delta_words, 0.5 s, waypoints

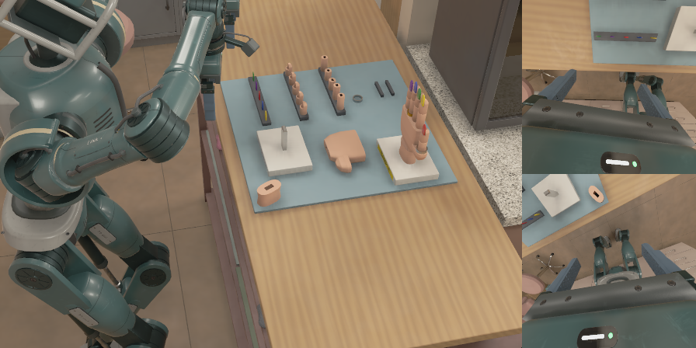R -103 996 1229, 0 100 0, 0 0 -100, 110. L -79 1122 1647, 0 100 0, 0 0 -100, 110. Base. Camera 2215, 0 70 71, 100 0 0

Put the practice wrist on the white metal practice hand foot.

R left 1 L left 1 B551546424
